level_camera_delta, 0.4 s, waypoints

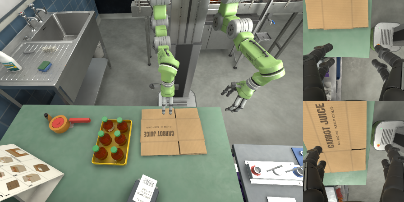R 52 707 498, 0 100 0, 4 0 100, 126, tips 18 -74 147, 18 74 147, -18 74 147, -18 -74 147. L 384 707 481, -38 93 2, 4 0 100, 87, tips 18 52 147, 18 -52 147, -18 -52 147, -18 52 147. Base. Camera 897, -4 82 58, 100 5 0

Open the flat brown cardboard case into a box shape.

R500500501500500500500t500500500i500500500m500500500r500500500 L500500501i500500500m500500500r500500500 B565420524
